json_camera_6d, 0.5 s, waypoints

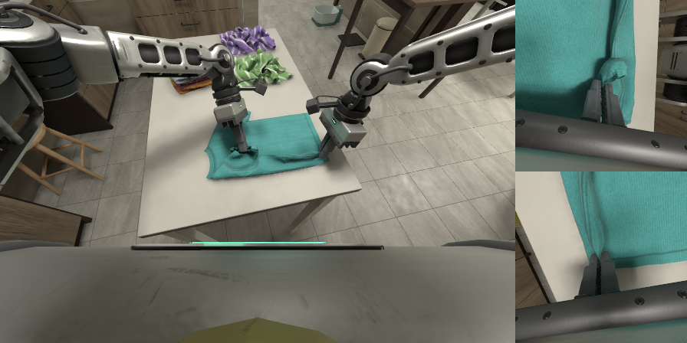R 183 -53 481, -14 60 79, -19 -80 57, 3. L -41 -71 487, 25 86 45, -18 50 -85, 4. Base. Head 0 62. Camera 1268, 0 -47 -88
{"right": {"position": [0.183, -0.053, 0.481], "rotation": [-0.971, 0.075, -0.227, -0.195, -0.798, 0.571], "gripper": 0.003}, "left": {"position": [-0.041, -0.071, 0.487], "rotation": [0.952, -0.128, -0.277, -0.180, 0.497, -0.849], "gripper": 0.004}, "base": [0.000, 0.000, 0.000], "head": [-0.001, 1.083]}

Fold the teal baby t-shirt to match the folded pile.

{"right": {"position": [0.182, -0.053, 0.482], "rotation": [-0.970, 0.070, -0.231, -0.195, -0.793, 0.577], "gripper": 0.000}, "left": {"position": [-0.041, -0.070, 0.493], "rotation": [0.942, -0.114, -0.316, -0.228, 0.472, -0.852], "gripper": 0.006}, "base": [0.000, 0.000, 0.000], "head": [-0.001, 1.082]}
